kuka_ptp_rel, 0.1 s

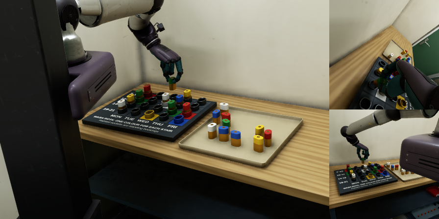R joints 23 93 61 47 81 -94 -43, 659 -126 105, 0 0 -100, -35 -94 0, 15, tips 15 31 124, 24 61 125, 6 61 125, -10 43 56, -22 42 51. Torso joints 912. Camera -842 -457 629, 90 22 -39, 20 -98 -9

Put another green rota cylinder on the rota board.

PTP_REL {A1 -0.11, A2 0.31, A3 -0.10, A4 -0.30, A5 -0.09, A6 0.24, A7 -0.02}
GRIP(0.4)
